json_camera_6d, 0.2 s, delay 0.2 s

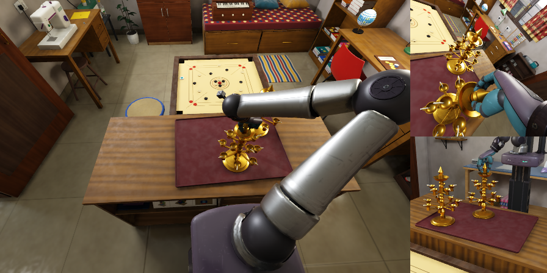R 175 -39 797, -1 58 82, 83 -45 33, 21, tips 14 28 124, 23 64 125, 6 65 125, -10 41 58, -22 41 53. Base. Head -6 54. Camera 1717, 0 -58 -81
{"arm": {"position": [0.175, -0.039, 0.797], "rotation": [-0.561, -0.679, 0.474, 0.828, -0.452, 0.333], "gripper": 0.021, "thumb": [0.014, 0.028, 0.124], "index": [0.023, 0.064, 0.125], "middle": [0.006, 0.065, 0.125], "ring": [-0.010, 0.041, 0.058], "little": [-0.022, 0.041, 0.053]}, "base": [0.000, 0.000, 0.000], "head": [-0.099, 0.951]}

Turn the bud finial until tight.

{"arm": {"position": [0.176, -0.039, 0.797], "rotation": [0.413, -0.742, 0.529, 0.911, 0.340, -0.234], "gripper": 0.006, "thumb": [0.016, 0.050, 0.117], "index": [0.022, 0.055, 0.122], "middle": [0.005, 0.055, 0.121], "ring": [-0.010, 0.042, 0.056], "little": [-0.022, 0.042, 0.051]}, "base": [0.000, 0.000, 0.000], "head": [-0.099, 0.950]}
